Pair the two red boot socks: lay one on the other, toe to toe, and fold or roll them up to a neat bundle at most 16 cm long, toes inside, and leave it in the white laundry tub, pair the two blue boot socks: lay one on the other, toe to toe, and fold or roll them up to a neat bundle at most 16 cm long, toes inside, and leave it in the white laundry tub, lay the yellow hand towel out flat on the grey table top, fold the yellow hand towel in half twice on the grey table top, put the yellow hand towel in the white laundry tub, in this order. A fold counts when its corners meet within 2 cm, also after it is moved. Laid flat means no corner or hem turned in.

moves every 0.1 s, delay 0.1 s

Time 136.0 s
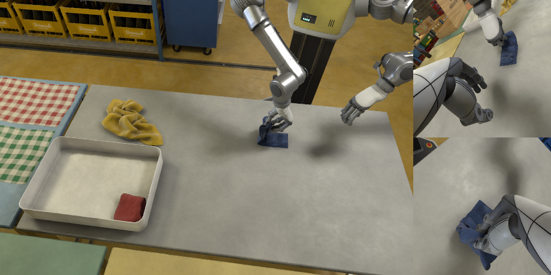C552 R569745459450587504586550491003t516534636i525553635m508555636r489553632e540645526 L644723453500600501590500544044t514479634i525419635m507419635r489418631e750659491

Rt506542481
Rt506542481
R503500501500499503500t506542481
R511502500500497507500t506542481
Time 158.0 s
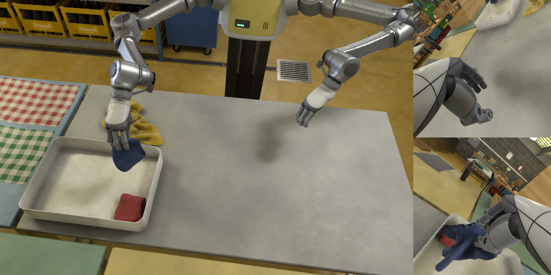C552 R435707405496597474488474404007t516538635i528561635m507562636r489557632e422678529 L599723451500600501576500566044t514479634i525419635m507419635r489418631e692659515

Rt505538482
Rt505538482
Rt505538482
Rt505538482
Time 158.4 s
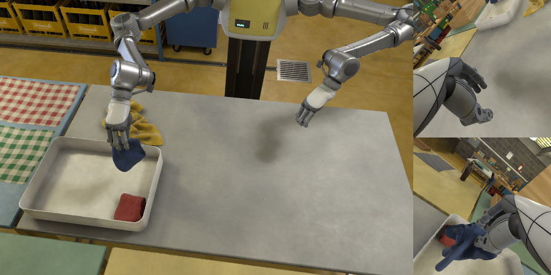C552 R435707405496597474488474404007t516538635i528561635m507562636r489557632e422678529 L599723451500600501576500566044t514479634i525419635m507419635r489418631e692659515

Rt505538482
Rt505538482
Rt505538482
Rt505538482
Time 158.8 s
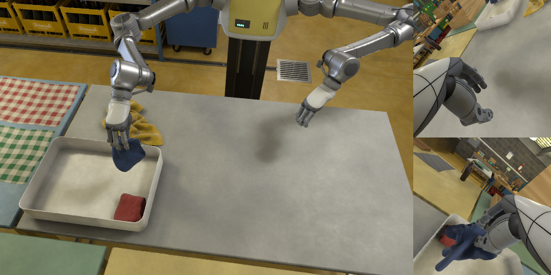C552 R435707405496597474488474404007t516538635i528561635m507562636r489557632e422678529 L599723451500600501576500566044t514479634i525419635m507419635r489418631e692659515

Rt505538482
Rt505538482
Rt505538482
Rt505538482
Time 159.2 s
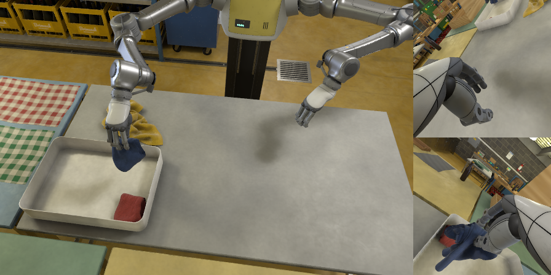C552 R435707405496597474488474404007t516538635i528561635m507562636r489557632e422678529 L599723451500600501576500566044t514479634i525419635m507419635r489418631e692659515

Rt505538482
Rt505538482
Rt505538482
Rt505538482
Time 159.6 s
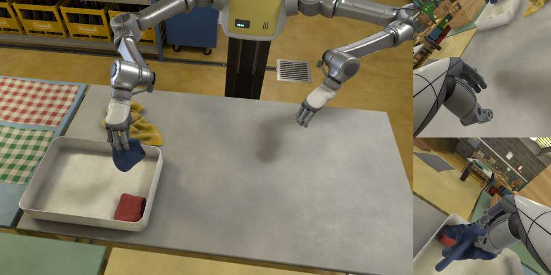C552 R435707405496597474488474404007t516538635i528561635m507562636r489557632e422678529 L599723451500600501576500566044t514479634i525419635m507419635r489418631e692659515

Rt505538482
Rt505538482
Rt505538482
Rt505538482
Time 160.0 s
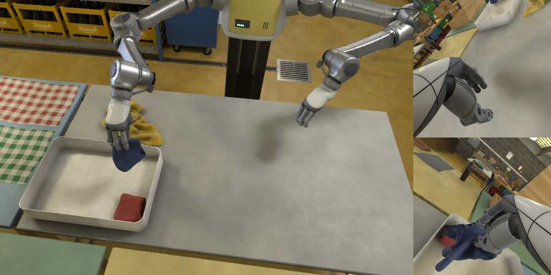C552 R435707405496597474488474404007t516538635i528561635m507562636r489557632e422678529 L599723451500600501576500566044t514479634i525419635m507419635r489418631e692659515

Rt505538482
Rt505538482
Rt505538482
R500500501t505538482
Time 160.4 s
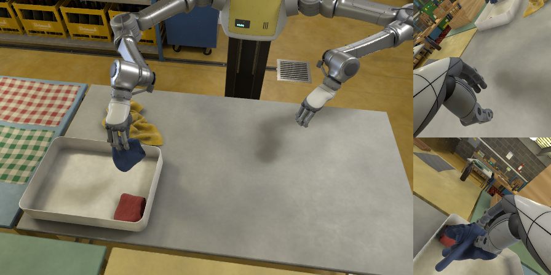C552 R435707405496597474488474404007t516538635i528561635m507562636r489557632e422678529 L599723451500600501576500566044t514479634i525419635m507419635r489418631e692659515

R501508499t505538482
R501518496t505538482
R502530493t505538482
R502538491t505538482
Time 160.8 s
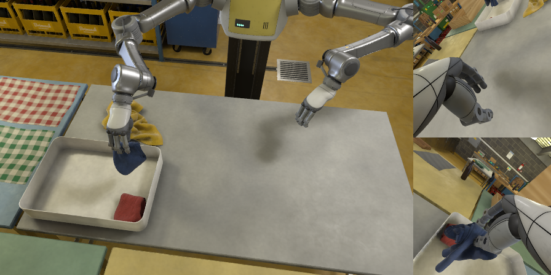C552 R435712404496597475488474404007t516538635i528561635m507562636r489557632e423680528 L599723451500600501575500566044t514479634i525419635m507419635r489418631e692659515

R502543490t505538482
R502543491t505538482
R503542497t505538482
R504540505501501500500t505538482e508519499
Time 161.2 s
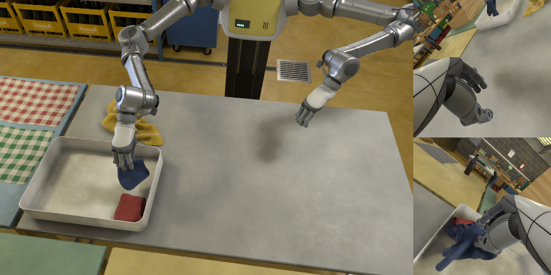C552 R436733399496597475488475404007t516538635i528561635m507562636r489557632e429692525 L599723451500600501576500566044t514479634i525419635m507419635r489418631e692659515

R504534515503501499500t505538482
R503528523504500499500t505538482
R502526525505500499500t505538482
R503525523506500499500t505538482
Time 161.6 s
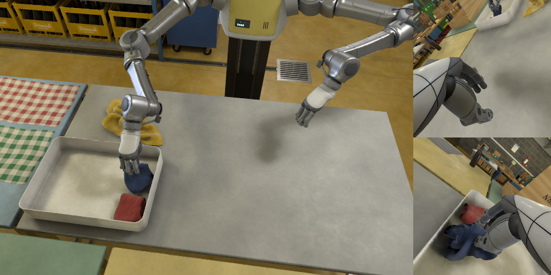C552 R438745406496598480487479403007t516538635i528561635m507562636r489557632e428697528 L599723451500600501576500566044t514479634i525419635m507419635r489418631e692658515

R504524519507500499500t505538482
R502523517508500499500t505538482
R502517513506500499500t505538482
R501512510505500499500t505538482
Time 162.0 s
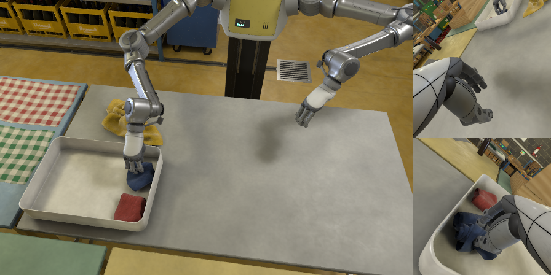C552 R439756414498599489487489401007t516538635i528561635m507562636r489557632e426699532 L599723451500600501575500566044t514479634i525419635m507419635r489418631e692659515

R501507506t505538482
Rt505539482
R500502502t505539482
Rt505539482
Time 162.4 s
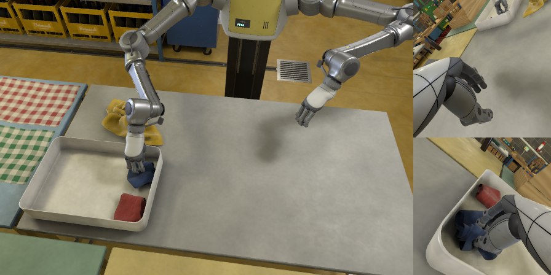C552 R439757416498600492487492401007t516538635i528561635m507562636r489557632e426700532 L599723451500600501576500566044t514479634i525419635m507419635r489418631e692659515

Rt505539482r500497499
Rt505539481
Rt505539482
Rt503530487i495487495m499493496r500502500
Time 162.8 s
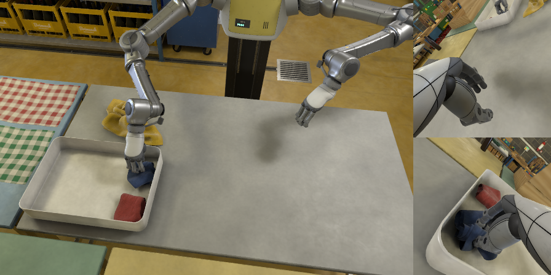C552 R439757416498600492487492401007t516538635i528561635m507562636r489557632e426700532 L599723451500600501576500566044t514479634i525419635m507419635r489418631e692659515

Rt500506496i496503499m500506499r500512500
Rt497485499i499517500m500516499r500526501
Rt497481499i499519500m500518500r500520499
Rt497481500i499518500m500516500r500512498
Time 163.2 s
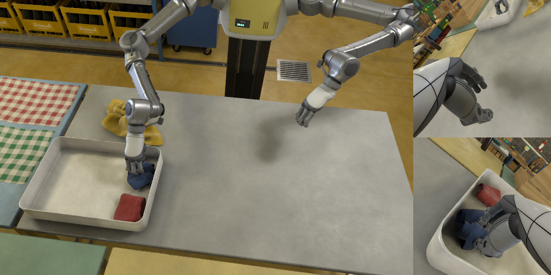C552 R439758416498600493487493401025t515530634i526572635m507573635r488576633e426700532 L599723451500600501576500566044t514479634i525419635m507419635r489418631e692659515

Rt499492499i498512499m500511500
Rt500499500
Ri499503500
R500491500i500500501m500501501
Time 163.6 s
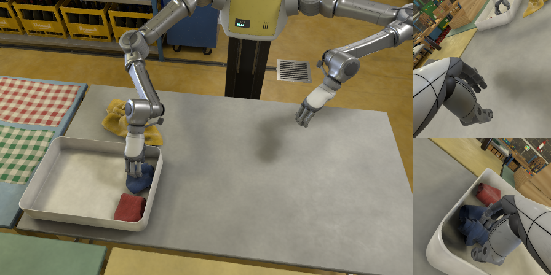C552 R439758416498600493487493401051t513519634i524587634m507586635r488582631e426700532 L599723451500600501576500566044t514479634i525419635m507419635r489418631e692659515

R500480500i500498501m500499501
R500467499i501496500m500497500
R500458499i501496500m500496500e495476494
R501453501501500500500i501497500m500497500
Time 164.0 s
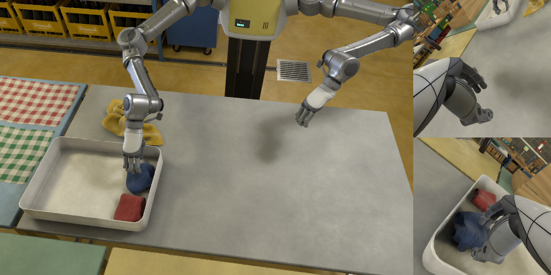C552 R439748415498600492487492401049t513519634i524584635m506585635r488582631e425697532 L599723451500600501576500566044t514479634i525419635m507419635r489418631e692659515

R500452506i500498500m500498500
R502454514503500500500
R503457522504500499500
R503465523504500499500
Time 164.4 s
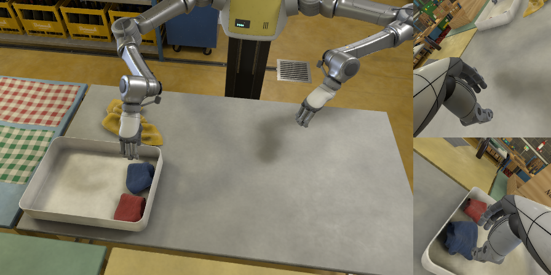C552 R439729419498600495487495401046t513519634i525582635m506582635r488582631e421685533 L599723451500600501576500566044t514479634i525419635m507419635r489418631e692659515

R502476520504500499500
R502487512
hold
hold
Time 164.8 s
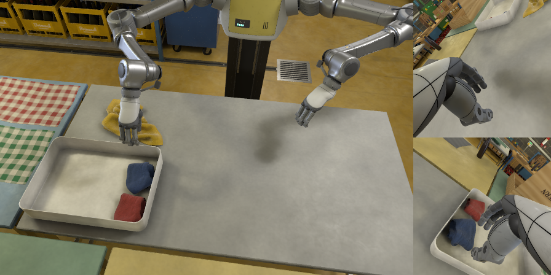C552 R440720426499600499487499401046t513519634i525582635m506582635r488582631e417679537 L599723451500600501575500566044t514479634i525419635m507419635r489418631e692659515

R500500501
hold
hold
hold
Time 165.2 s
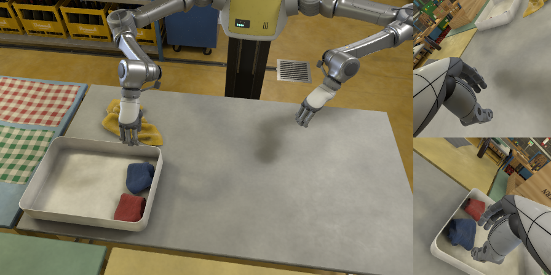C552 R440721426499600499487499401046t513519634i525582635m506582635r488582631e417679537 L599723451500600501576500566044t514479634i525419635m507419635r489418631e692659515

R501499501
hold
hold
hold
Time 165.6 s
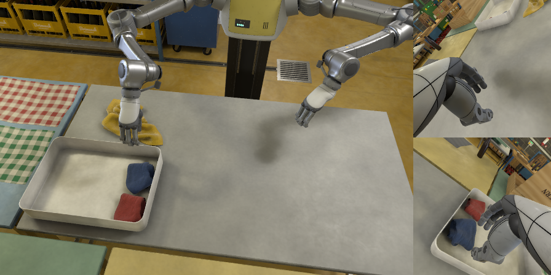C552 R440721426499600499487499401046t513519634i525582635m506582635r488582631e417679537 L599723451500600501575500566044t514479634i525419635m507419635r489418631e692659515

R504499511500489500500t500501500
R508499521500478500500t500505500i500498500m500498500
R509501528500472500500t500501500i500499500m500499500
R510504530500469500500e489491519
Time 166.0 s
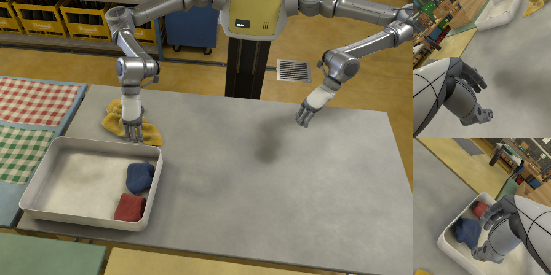C552 R443721433499600499513499401042t514522634i525581635m506581635r488582631e413677543 L599723451500600501576500566044t514479634i525419635m507419635r489418631e692659515

R511508531500467500500
R512514532500466499500
R512524533501467499500
R512532532501469499500
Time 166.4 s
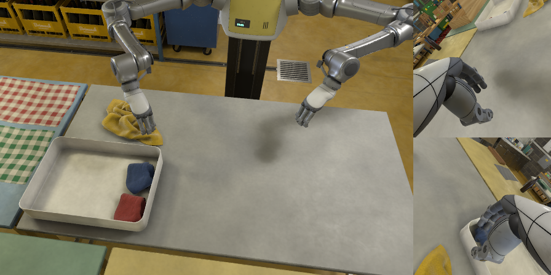C552 R448728446499600499557499418044t514521634i525581635m506581635r488582631e409676551 L599723451500600501575500566044t514479634i525419635m507419635r489418631e692659515

R510537526501475499500
R507536519500482500500
R504523511500491500500
hold
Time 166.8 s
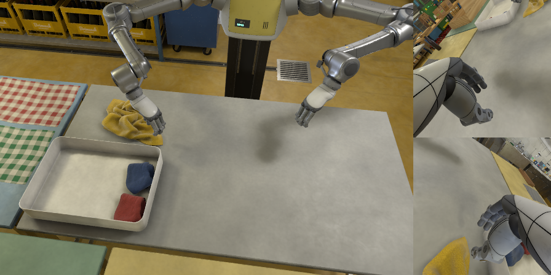C552 R451741454499600499577500436044t514521634i525581635m506581635r488582631e409681553 L599723451500600501576500566044t514479634i525419635m507419635r489418631e692659515

R501499502
hold
R501501501
R500509501
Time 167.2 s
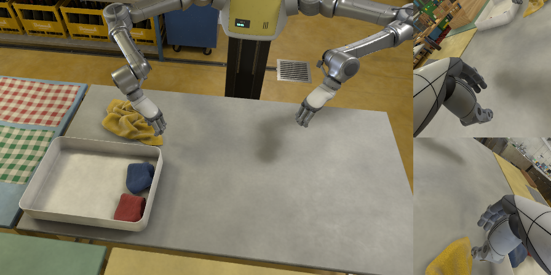C552 R451742454500600499577499437044t514521634i525581635m506581635r488582631e409682553 L599723451500600501576500566044t514479634i525419635m507419635r489418631e692659515

R499520501
R498531501
R497536501500499500500
R498533501e506516494
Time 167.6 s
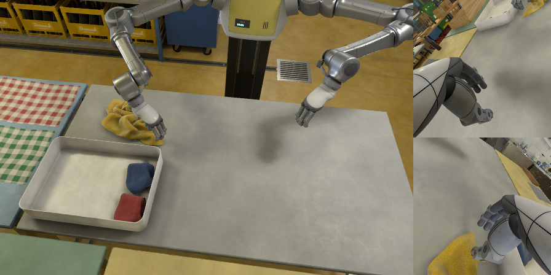C552 R450751454500600499577499437044t514521634i525581635m506581635r488582631e410686553 L599723451500600501576500566044t514479634i525419635m507419635r489418631e692659515

R499526501
R501517501
R501511501
R500504501
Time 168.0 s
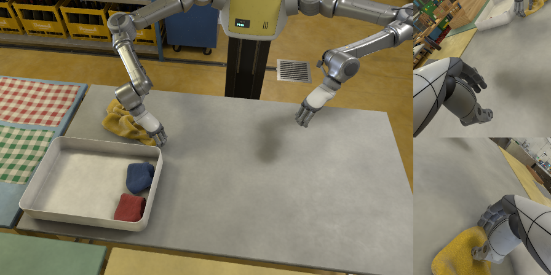C552 R450762454500600499578500437044t514520634i525581635m506581635r488582631e412692552 L599723451500600501576500566044t514479634i525419635m507419635r489418631e692659515

hold
hold
hold
Rt500503500i500497500m500497500r500497500
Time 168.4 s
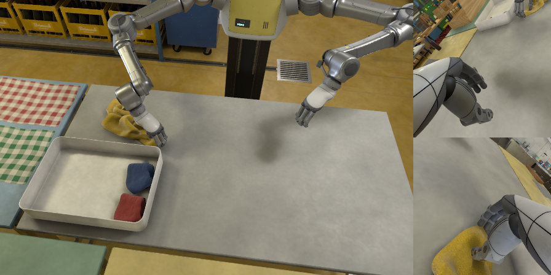C552 R450762454500600499578500437044t514521634i525581635m506581635r488582631e412692552 L599723451500600501576500566044t514479634i525419635m507419635r489418631e692659515

Rt501504500i500496500m500495500r500496500
Ri500496500r500496500
Rt501504500i500496500m500495500r500496500
Rt501504500i500496500m500495500r500496500
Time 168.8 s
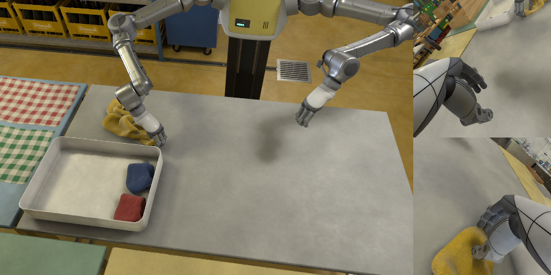C552 R450762454500600499578500437036t514523634i525576635m506576635r489577631e412692552 L599723451500600501576500566044t514479634i525419635m507419635r489418631e692659515

Ri500496500m500495500r500496500
Rt501504500i500496500m500495500r500496500
Rt501504500i500496500m500495500r500496500
Rt501505500i500496500m500495500r500496500
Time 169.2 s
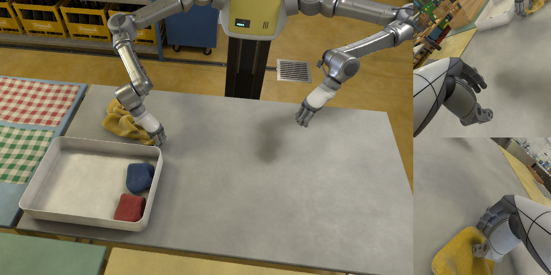C552 R450762454500600499578500437029t514525634i525572635m506570635r489573631e412692552 L599723451500600501576500566044t514479634i525419635m507419635r489418631e692659515

Rt501505500i500496500m500495500r500496500
Rt501505500i500496500m500495500r500496500
Rt501505500i500496500m500495500r500496500
Rt501505500i500496500m500495500r500496500
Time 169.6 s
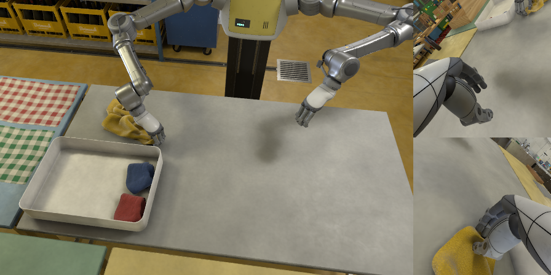C552 R450762454500600499578500437019t515530634i525566635m507564635r489567631e412692552 L599723451500600501576500566044t514479634i525419635m507419635r489418631e692659515

Rt501505500i500496500m500495500r500496500
Rt501505500i500496500m500495500r500496500
Rt501506500i500496500m500495500r500496500
Rt501506500i500496500m500495500r500496500
